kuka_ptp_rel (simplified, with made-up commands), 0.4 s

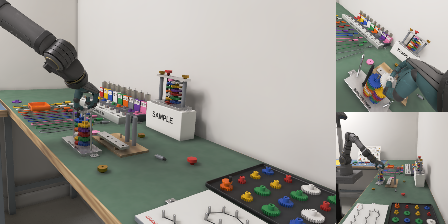R joints 16 16 -22 107 59 54 -77, 475 -137 127, 0 27 -96, 98 19 6, 6, tips 15 25 90, 15 51 92, 5 37 55. Torso joints 521. Base. Camera 124 -975 333, 61 76 -22, 78 -62 7

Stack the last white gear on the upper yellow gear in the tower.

PTP_REL {A1 -0.07, A2 -0.02, A3 0.08, A4 0.55, A5 0.42, A6 -0.73, A7 -0.17}
GRIP(3.9)
SET_middle({middle_x 0.0, middle_y 0.1, middle_z 1.2})
